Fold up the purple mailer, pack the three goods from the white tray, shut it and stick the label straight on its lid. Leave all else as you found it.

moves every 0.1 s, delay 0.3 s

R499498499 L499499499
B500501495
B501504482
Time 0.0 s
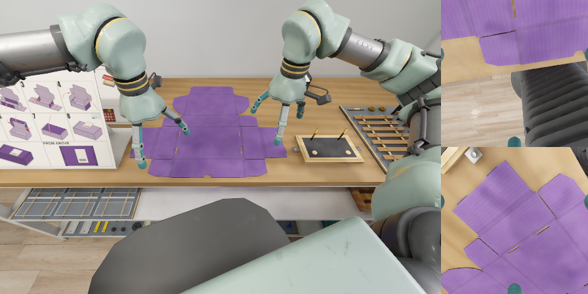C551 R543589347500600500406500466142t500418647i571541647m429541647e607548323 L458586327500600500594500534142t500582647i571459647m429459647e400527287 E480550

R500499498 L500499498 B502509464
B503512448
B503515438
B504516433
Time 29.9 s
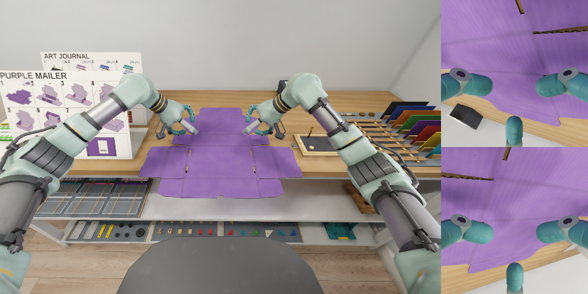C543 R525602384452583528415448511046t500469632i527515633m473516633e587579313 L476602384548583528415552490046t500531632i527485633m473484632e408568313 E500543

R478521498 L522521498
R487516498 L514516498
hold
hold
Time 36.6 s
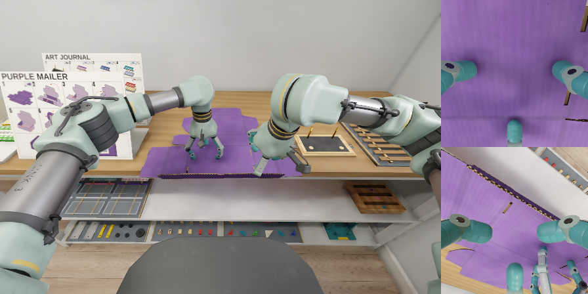C543 R532592334493595530400493499047t500468632i527516633m473516633e604551309 L487615366501600500414501450084t500550646i544475647m456475646e432555322 E500543

R525539467497513519500e549551446
R518552471500503518500e542561442 Li505499501
R511557481501499516500e533556444 Lt500501501
R499555497509499511500e517549459
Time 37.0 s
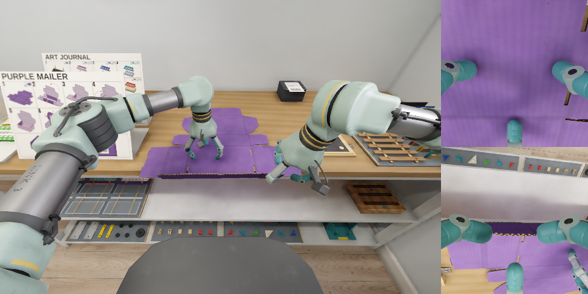C543 R544597321480596520413473542047t500468632i527516632m473516633e625557292 L487615366502600501414502450084t500550646i544475647m457475647e431555322 E500543

R488551512519501506500
R485536515520502502500 Lm500496500
Lt500501500
R496504504505501500500
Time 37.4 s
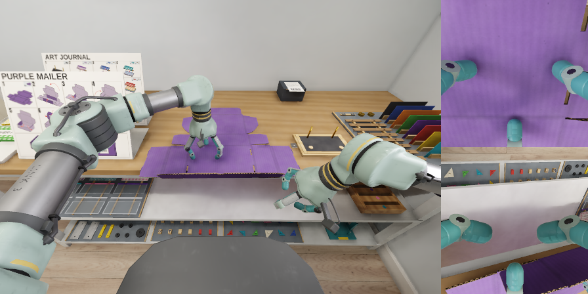C543 R547614315464591523420458542047t500468632i527516632m473516633e632572278 L487614367501600501414501450084t500550647i544475647m457475647e431555322 E500543

Li505498501
Lt500501500
hold
hold
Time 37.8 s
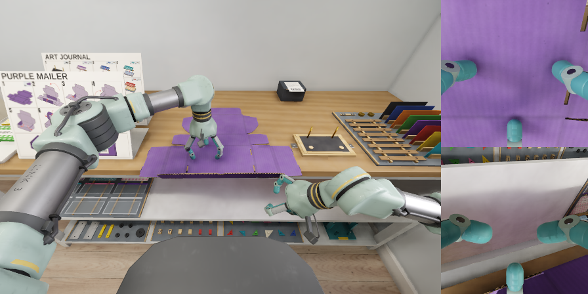C543 R544623319463584539421450535047t500468632i527516632m473516633e631582275 L487614367501600501414501450084t500550647i544475647m457475647e432554322 E500543

R502494509501500500500 Lt500501500
R504490518502501499500
R503485527502501498500 Lm499496501
R498484528500501496500
R491483527498501493500
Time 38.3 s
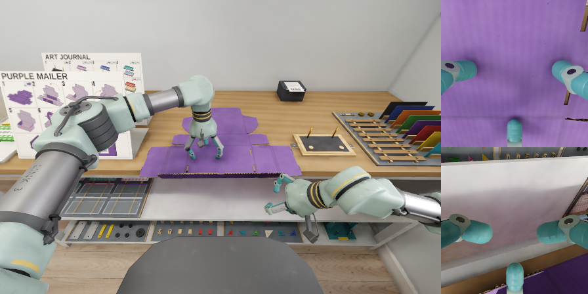C543 R544622322464584540421449535047t500468632i527516632m473516633e631581275 L487614367501600501414501450084t500550647i544475647m457475647e431555322 E500543

R485482523497502488500 Lm499495500
R479482518498503484500m499500499 Lt500502500
R476482513500504481500
R474484507503505480500
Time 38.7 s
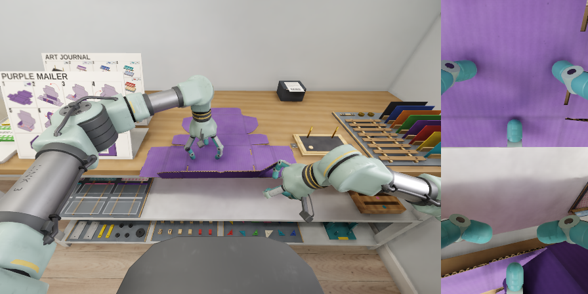C543 R542616332471587540418456537047t500468632i527516632m473516633e625578287 L487614367501600501414501450084t500550647i544475647m457475647e431555322 E500543

R476486504504504481500 Li505498501
R483491501504503486500
R492495501
Rm500501501 Lm499496501
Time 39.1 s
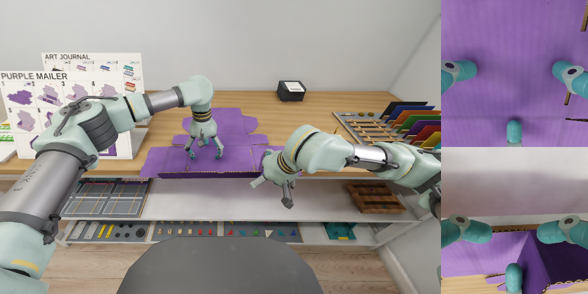C543 R536612335491590542413472540047t500468632i528516632m473515632e612570302 L487614366501600500414501450085t500550646i544475647m456475646e431555322 E500543

hold
Rm500502501
hold
hold
